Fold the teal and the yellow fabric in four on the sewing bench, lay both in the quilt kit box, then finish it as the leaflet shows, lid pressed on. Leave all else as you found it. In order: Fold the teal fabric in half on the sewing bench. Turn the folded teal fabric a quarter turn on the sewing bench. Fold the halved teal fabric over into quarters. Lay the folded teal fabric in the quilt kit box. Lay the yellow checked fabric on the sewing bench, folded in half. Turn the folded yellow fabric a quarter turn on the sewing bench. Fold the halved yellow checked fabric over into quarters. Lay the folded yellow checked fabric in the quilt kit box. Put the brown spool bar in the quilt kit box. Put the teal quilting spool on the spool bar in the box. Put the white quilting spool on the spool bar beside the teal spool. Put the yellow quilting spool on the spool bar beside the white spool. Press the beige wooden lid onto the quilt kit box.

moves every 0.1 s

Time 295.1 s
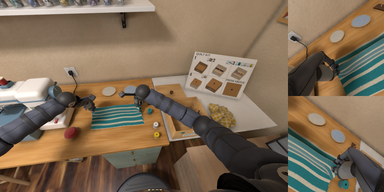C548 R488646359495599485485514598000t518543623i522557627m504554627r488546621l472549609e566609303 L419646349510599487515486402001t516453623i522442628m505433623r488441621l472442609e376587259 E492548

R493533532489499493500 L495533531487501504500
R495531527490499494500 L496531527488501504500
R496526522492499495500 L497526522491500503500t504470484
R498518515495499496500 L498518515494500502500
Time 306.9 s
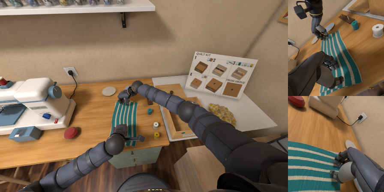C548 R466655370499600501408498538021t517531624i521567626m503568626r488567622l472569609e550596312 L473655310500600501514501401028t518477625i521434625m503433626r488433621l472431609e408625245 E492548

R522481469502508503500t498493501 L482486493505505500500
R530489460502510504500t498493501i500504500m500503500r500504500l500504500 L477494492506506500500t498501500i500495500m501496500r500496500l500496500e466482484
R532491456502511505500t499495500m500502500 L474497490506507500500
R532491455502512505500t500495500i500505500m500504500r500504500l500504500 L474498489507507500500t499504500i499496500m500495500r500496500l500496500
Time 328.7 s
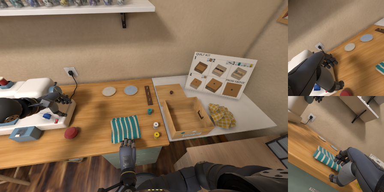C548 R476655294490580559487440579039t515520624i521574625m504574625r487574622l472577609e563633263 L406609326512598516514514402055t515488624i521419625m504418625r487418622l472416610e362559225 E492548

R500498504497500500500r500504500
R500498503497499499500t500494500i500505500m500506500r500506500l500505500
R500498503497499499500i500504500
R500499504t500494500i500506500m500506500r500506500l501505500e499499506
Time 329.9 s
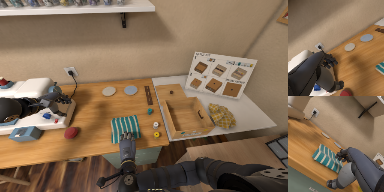C548 R475655299491588547484452586075t515502624i521592625m504592626r487593622l472594607e564632267 L406609326512598516514514402055t515488624i521419625m504418625r487418622l472416610e362559225 E492548

R500501505497500500500
R499501505498499500500t500494500i500506500m500505500r500505500l500504499
R500501505498499500500r500504500l501501500
R500502505497500499500t501495500i500505500m500505500r500506500l500504498
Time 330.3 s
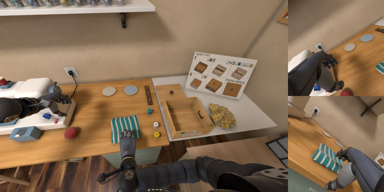C548 R475655301491589545483454587087t514496624i521598625m504597626r487598622l472598606e564632268 L406609326512598516514514402055t515488624i521419625m504418625r487418622l472416610e362559225 E492548

R500501505497500499500
R500501504498500500500
R500500502t500499500
R500500501
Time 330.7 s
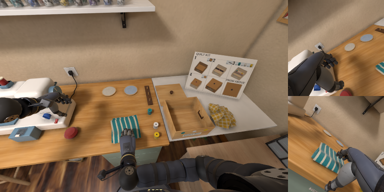C548 R475656302492590542483457589093t515493624i521601625m504601626r487602622l472599605e564632268 L406609326512598516514514402055t515488624i521419625m504418625r487418622l472416610e362559225 E492548

hold
hold
R501512501499500500500m500501500
R502523501498500499500e504499500
R502527501e503500500
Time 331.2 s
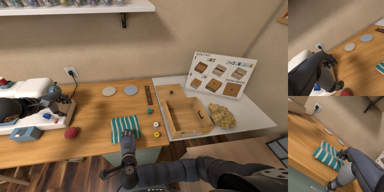C548 R476660303492591541483459589094t515492624i521601625m504601626r487602622l472599605e565632268 L406609326512598516514514402055t515488624i521419625m504418625r487418622l472416610e362559225 E492548

R500524501500500500500t500501500i500499500r500499500l500501499
R500519498505500501500t500506501i500497501m500499500r500494500l500498501
R501514494510500502500t500504500i500495500m500497500r500498500l500499500
R502514491513500502500m500494500r500497500
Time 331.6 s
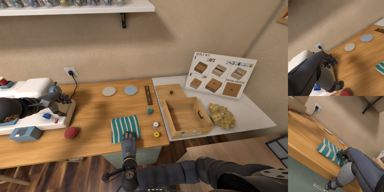C548 R475667303490587549484450585092t515497625i521604624m504604625r487601621l473596606e565632267 L406609326512598516514514402055t515488624i521419625m504418625r487418622l472416610e362559225 E492548

R502514489515499502500t500503499i500497501r500494500l499500500
R502512488515499503500t500504501i500493502m500496501l499501500
R502510488513500503500t500514501i500486503m500493501r501497501l499501500
R501507491507500501500t500501500i500493502m500498501l500502499
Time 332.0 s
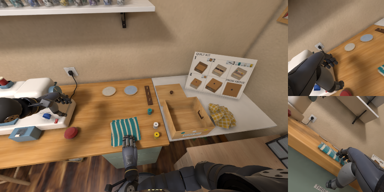C548 R476669300487573567487431571086t515502625i521603624m504603625r487600621l472595607e564633263 L406609326512598516514514402055t515488624i521419625m504418625r487418622l472416610e362559225 E492548

R500503494t500509500i500491502m500495501r500496501
R501501496t500498499i500496501m500498501l500497501
R501500496t500503500i500492502m500496501r500494500l500502499
R501500496499500500500t500513499i500486502m500493500r500494500l499502499e500499502
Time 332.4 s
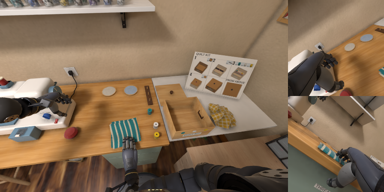C548 R476669298487571569486430570082t515506625i521603624m504603625r487599621l473591608e564634262 L406609326512598516514514402055t515488624i521419625m504418625r487418622l472416610e362559225 E492548

R500500496t500503500i500497501m500492500r500493500l500495501
R500500497t500501500m500488500r500487500
R501500497t500499499m500487500r500487500
R501499496t500506499i500495501m500498500r501500501l499510497
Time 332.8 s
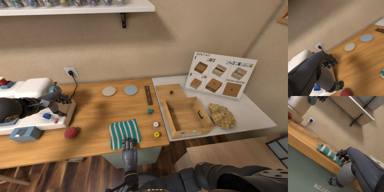C548 R476668297486571569487430570071t515512625i521600625m504595625r487591621l474583611e563633262 L406609326512598516514514402055t515488624i521419625m504418625r487418622l472416610e362559225 E492548

R501499496t500515498i500490501m500499500
R500499496t500503500i500493500r500499500l499498499
R500498497t500501501i500492500m500499500r500501500l500488501
R500498497t500502500i500497500m500497500r500499500l500501500
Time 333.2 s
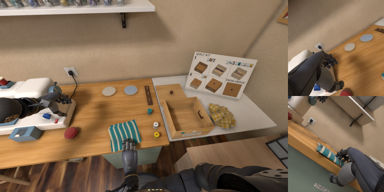C548 R476668296487571569486430570061t515519624i521595625m504595625r487592622l473584609e564634262 L406609326512598516514514402055t515488624i521419625m504418625r487418622l472416610e362559225 E492548

R501498497t501513498i500493501m500495500r500498500
R500498497t500501500i500492500m500493500r500492500l500493500
R500498497t499499501i500488500m500488500r500488500l500487500
R500498497t499497501i500489500m500488500r500488500l500489500
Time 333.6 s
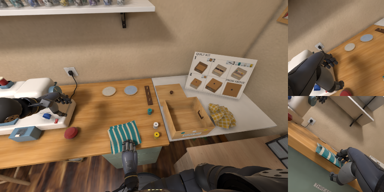C548 R476667295487572569487430570049t515524624i521588625m504588625r487585622l473579610e564634261 L406609326512598516514514402055t515488624i521419625m504418625r487418622l472416610e362559225 E492548

R501498497i500488500m500488500r500488500l500491499
R501498497i500488500m500488500r500488500l500495500
R500499497t500505500i500488500m500488500r500488500l500493500
R500500497t500507500i500488500m500487500r500487499l500495500
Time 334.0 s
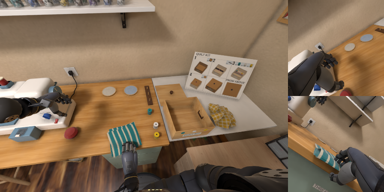C548 R476665294487571569487430570037t515524624i521577626m504576626r487574622l473571609e564634261 L406609326512598516514514402055t515488624i521419625m504418625r487418622l472416610e362559225 E492548

R501500497t500509500i500487499m500497499r500486499l500495500
R501500497t500502500i500486499m500501499r501500499l500495500
R501501497t500503500i500497499l500495500
R500500497t501506498i500493498m500497500r501496499l501500500
